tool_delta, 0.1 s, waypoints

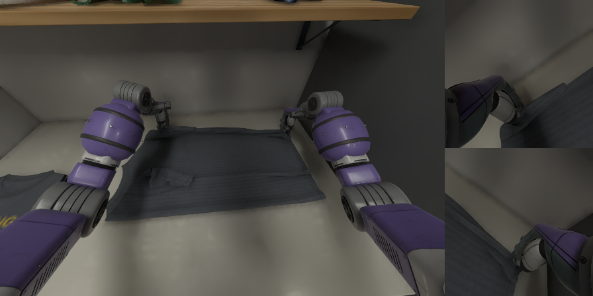R 278 439 497, 0 100 1, -10 -1 99, 0, tips 17 44 122, 24 56 125, 4 52 124, -12 50 122. L -236 403 478, 0 100 1, 10 1 -100, 0, tips 15 -45 121, 20 -59 125, 4 -56 124, -12 -54 122. Base. Head -6 49. Camera 1286, 0 75 66, 100 0 0

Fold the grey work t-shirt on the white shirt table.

R501494497498500500500t501522489i496484492m501495497r500499500 L498510488499500500500t503479489i499517493m500504498r500499500 B500500500 E502500
